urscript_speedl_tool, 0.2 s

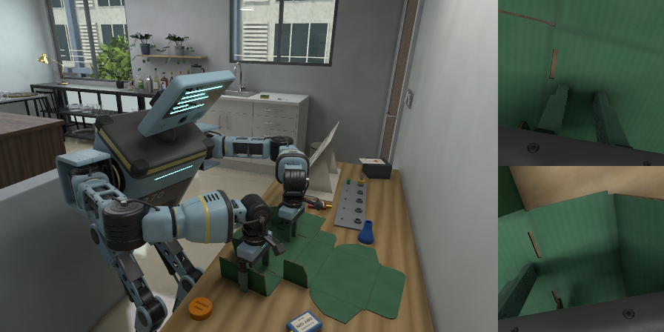R 30 598 716, 3 100 5, -53 6 -85, 110. L 154 599 915, 1 100 -1, -54 0 -84, 30. Base. Camera 614, 1 35 94, 100 -2 0

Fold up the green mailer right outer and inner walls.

speedl(in_tool([0.002, -0.034, 0.005, 0.00, 0.00, 0.00]), a=5) # right
rq_move(2) # right
speedl(in_tool([0.000, 0.000, 0.000, 0.00, 0.00, 0.00]), a=5) # left
rq_move(186) # left
set_base([0.000, 0.000, 0.00])
